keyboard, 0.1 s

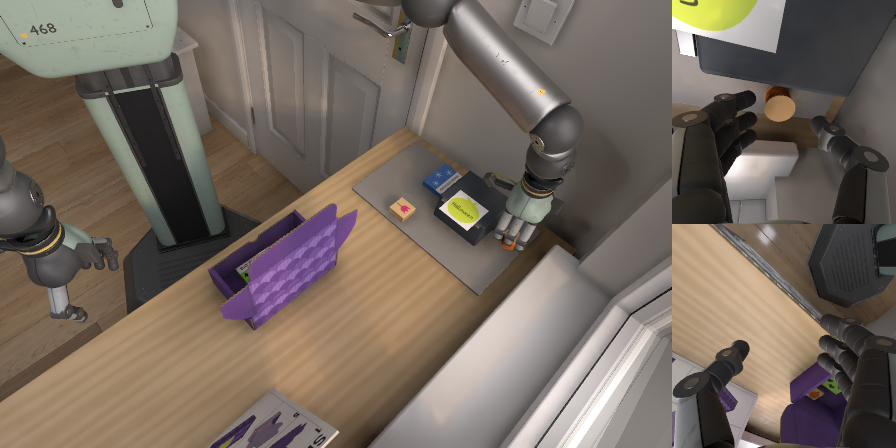R -365 657 309, 0 100 1, 2 -1 100, 72, tips 0 -46 145, 23 44 147, 0 44 147, -23 44 147. L 425 756 516, 17 98 5, 60 -14 79, 56, tips 0 38 145, 23 -36 147, 0 -36 146, -23 -37 147. Base. Camera 1608, 4 83 56, 100 -5 0

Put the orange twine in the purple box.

L> a2 f11 w1
